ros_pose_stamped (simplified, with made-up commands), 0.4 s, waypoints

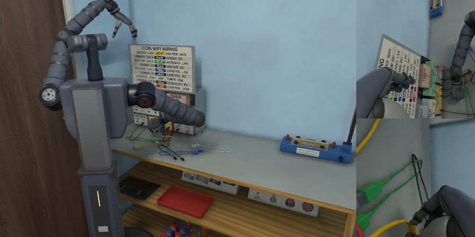R 554 -219 801, 67 -3 -74, 5 100 1, 0, tips 14 34 123, 17 55 125, 7 44 70, -10 40 62, -21 39 56. L 423 -94 1450, 15 16 -97, -13 98 15, 96, tips 15 12 123, 21 -106 124, 4 -106 125, -13 -107 122, -28 -104 102. Base. Camera -1350 -373 1599, 94 -1 -35, -2 -100 -3
right_pose: {position: {x: 0.5540, y: -0.2194, z: 0.8014}, orientation: {x: 0.028, y: 0.932, z: -0.004, w: 0.360}}
right_gripper: {position: 0.0000}
right_thumb: {thumb_x: 0.0142, thumb_y: 0.0343, thumb_z: 0.1233}
right_index: {index_x: 0.0167, index_y: 0.0546, index_z: 0.1254}
right_middle: {middle_x: 0.0066, middle_y: 0.0437, middle_z: 0.0700}
right_ring: {ring_x: -0.0095, ring_y: 0.0402, ring_z: 0.0617}
right_little: {little_x: -0.0206, little_y: 0.0393, little_z: 0.0559}
left_pose: {position: {x: 0.4230, y: -0.0936, z: 1.4502}, orientation: {x: -0.057, y: 0.992, z: 0.078, w: 0.082}}
left_gripper: {position: 0.0960}
left_thumb: {thumb_x: 0.0151, thumb_y: 0.0120, thumb_z: 0.1231}
left_index: {index_x: 0.0211, index_y: -0.1057, index_z: 0.1242}
left_middle: {middle_x: 0.0040, middle_y: -0.1062, middle_z: 0.1253}
left_ring: {ring_x: -0.0125, ring_y: -0.1069, ring_z: 0.1216}
left_little: {little_x: -0.0281, little_y: -0.1044, little_z: 0.1022}
base: {forward: 0.0000, left: 0.0000, turn_left: 0.000}

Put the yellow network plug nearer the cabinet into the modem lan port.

right_pose: {position: {x: 0.5817, y: -0.1503, z: 0.8547}, orientation: {x: 0.009, y: 0.930, z: 0.036, w: 0.365}}
right_thumb: {thumb_x: 0.0194, thumb_y: 0.0599, thumb_z: 0.1125}
right_index: {index_x: 0.0219, index_y: 0.0274, index_z: 0.1116}
right_middle: {middle_x: 0.0067, middle_y: 0.0437, middle_z: 0.0660}
right_ring: {ring_x: -0.0095, ring_y: 0.0402, ring_z: 0.0577}
right_little: {little_x: -0.0206, little_y: 0.0398, little_z: 0.0527}
left_pose: {position: {x: 0.4231, y: -0.0935, z: 1.4502}, orientation: {x: -0.057, y: 0.992, z: 0.078, w: 0.082}}
left_thumb: {thumb_x: 0.0150, thumb_y: 0.0120, thumb_z: 0.1231}
left_index: {index_x: 0.0211, index_y: -0.1056, index_z: 0.1242}
